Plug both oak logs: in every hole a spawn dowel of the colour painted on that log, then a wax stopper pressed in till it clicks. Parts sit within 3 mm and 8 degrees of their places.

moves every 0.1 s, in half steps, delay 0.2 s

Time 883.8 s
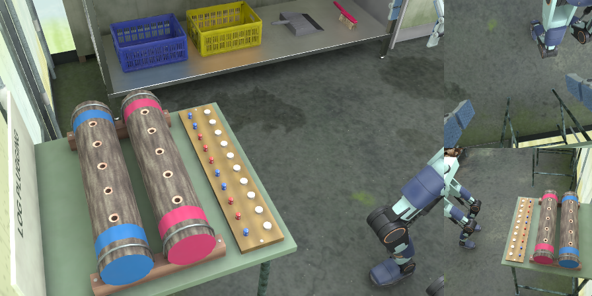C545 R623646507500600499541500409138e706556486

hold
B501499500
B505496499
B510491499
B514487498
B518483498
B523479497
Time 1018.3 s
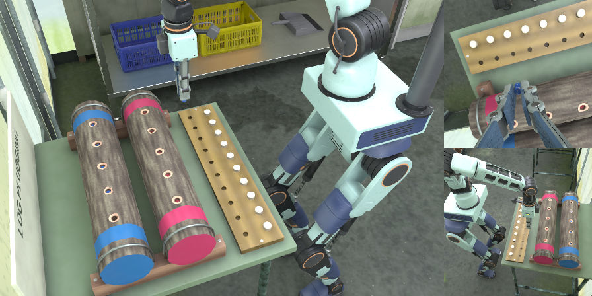C545 R473668471500600500536500407011e539559515

hold
B500500501
B500500509
B500500523
B500500538
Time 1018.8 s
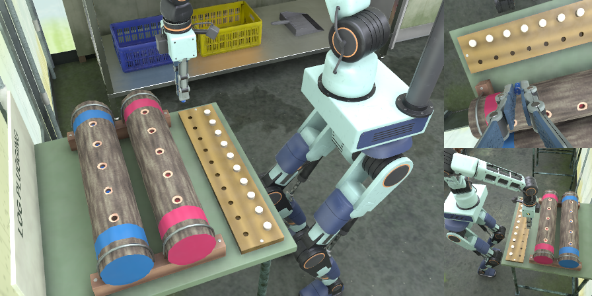C545 R473668470500600500536500407011e539559515

B500500551
B500500562
B500500567
B500500568
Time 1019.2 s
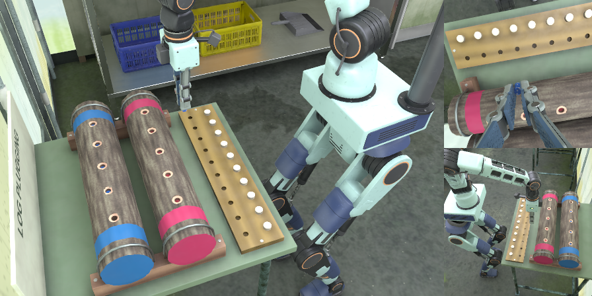C545 R476668456500600500548500412011e534559507

B500500565
B500500557
B500500546
B500500533
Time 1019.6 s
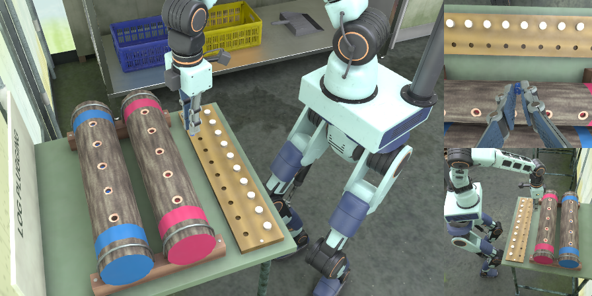C545 R483668434500600500565501424011e530559496

B500500517
hold
hold
hold
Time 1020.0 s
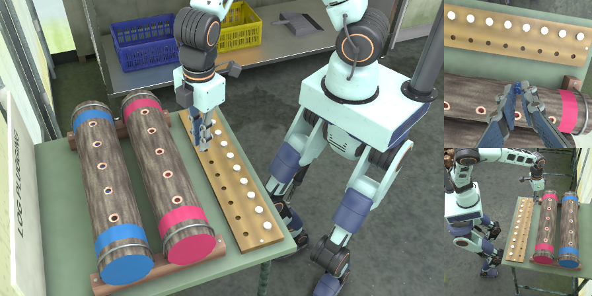C545 R488668425500600500571501429011e530559493

hold
R499500498
R492500492500502500500
R480498482500506500500
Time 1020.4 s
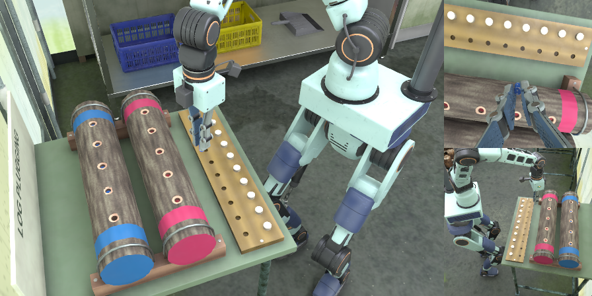C545 R488668426500600500571500429011e530559493

R462498466500510500500
R450496452500512500500
R436496440500516500500
R429498432498518501500
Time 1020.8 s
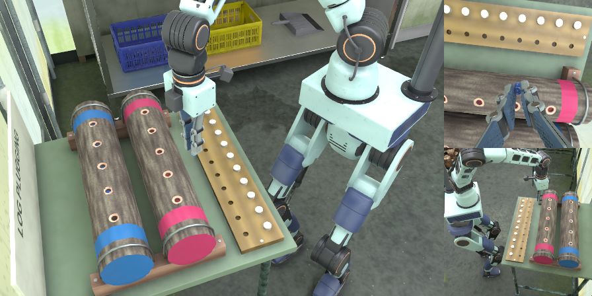C545 R480667419500600500566500425011e523564488

R426500431499518503500
R423500430499518503500
R423502430499520503500
R424506432499520503500e458568429
